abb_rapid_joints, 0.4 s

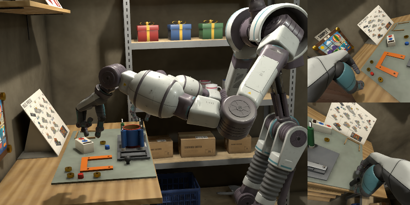R joints 11 31 3 119 18 -82 25, 575 -392 84, -1 0 -100, 97 -25 0, 34, tips 21 31 153, 34 85 155, 9 85 154. L joints 55 41 -30 90 55 -73 -2, 794 293 218, 0 0 -100, -90 44 0, 14, tips 21 -34 153, 23 -83 155, 9 -54 92. Torso joints 546. Base. Camera 656 1652 623, -7 -97 -22, -100 8 -3
T_ROB_R: MoveAbsJ [11.0,30.7,2.9,118.7,17.7,-81.8,25.2], vmax, fine, tool0;
T_ROB_R: g_MoveTo 34.0;
T_ROB_R: Set_thumb [21.4,30.5,153.0];
T_ROB_R: Set_index [33.8,84.7,155.1];
T_ROB_R: Set_middle [9.0,85.2,154.3];
T_ROB_L: MoveAbsJ [55.1,40.5,-30.3,89.9,54.6,-73.3,-1.8], vmax, fine, tool0;
T_ROB_L: g_MoveTo 14.3;
T_ROB_L: Set_thumb [21.5,-33.7,153.0];
T_ROB_L: Set_index [22.9,-82.7,154.9];
T_ROB_L: Set_middle [8.5,-54.2,92.5];
Set_torso [546.0];
Set_base [0.0,0.0,0.0];

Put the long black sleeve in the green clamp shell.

T_ROB_R: MoveAbsJ [10.1,30.2,2.7,117.9,16.9,-79.7,25.1], vmax, fine, tool0;
T_ROB_R: Set_thumb [21.5,31.1,153.4];
T_ROB_R: Set_index [33.8,84.6,155.1];
T_ROB_R: Set_middle [9.0,85.1,154.4];
T_ROB_L: Set_thumb [21.4,-33.8,153.0];
T_ROB_L: Set_index [22.8,-82.6,154.8];
T_ROB_L: Set_middle [8.4,-54.5,92.1];
Set_base [0.1,0.2,0.0];
